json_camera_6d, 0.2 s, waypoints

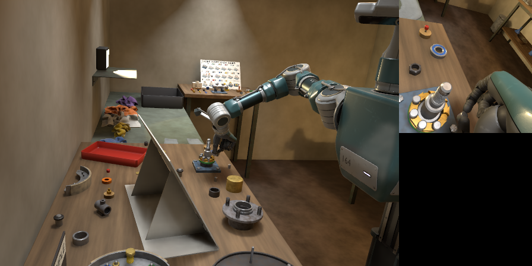R 77 88 1376, -20 91 36, 56 -19 81, 1, tips 18 34 107, 19 56 108, 7 45 63, -10 43 56, -22 42 51. Base. Camera 555, 8 -95 -29
{"arm": {"position": [0.077, 0.088, 1.376], "rotation": [-0.802, -0.364, 0.474, 0.562, -0.190, 0.805], "gripper": 0.001, "thumb": [0.018, 0.034, 0.107], "index": [0.019, 0.056, 0.108], "middle": [0.007, 0.045, 0.063], "ring": [-0.010, 0.043, 0.056], "little": [-0.022, 0.042, 0.051]}, "base": [0.000, 0.000, 0.000]}

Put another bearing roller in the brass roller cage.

{"arm": {"position": [0.063, 0.092, 1.385], "rotation": [-0.804, -0.363, 0.472, 0.559, -0.189, 0.807], "gripper": 0.000, "thumb": [0.018, 0.038, 0.104], "index": [0.020, 0.049, 0.105], "middle": [0.007, 0.045, 0.063], "ring": [-0.010, 0.042, 0.057], "little": [-0.021, 0.042, 0.052]}, "base": [0.000, -0.001, 0.000]}
